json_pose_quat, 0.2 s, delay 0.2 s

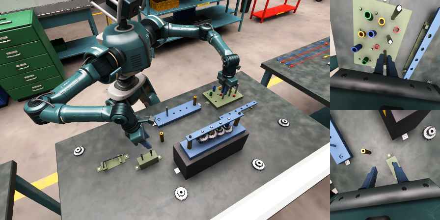R 389 -353 129, 24 23 -94, 71 -71 0, 46. L 550 179 76, 0 2 -100, 86 -52 -1, 9. Base. Camera 722 -667 779, -41 56 -72, 84 54 -6
{"right": {"position": [0.389, -0.353, 0.129], "rotation": [0.064, -0.910, -0.377, -0.157], "gripper": 0.046}, "left": {"position": [0.550, 0.179, 0.076], "rotation": [0.008, -0.871, -0.491, -0.003], "gripper": 0.009}, "base": [0.000, 0.000, 0.000]}

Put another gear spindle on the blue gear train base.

{"left": {"position": [0.549, 0.177, 0.104], "gripper": 0.000}}
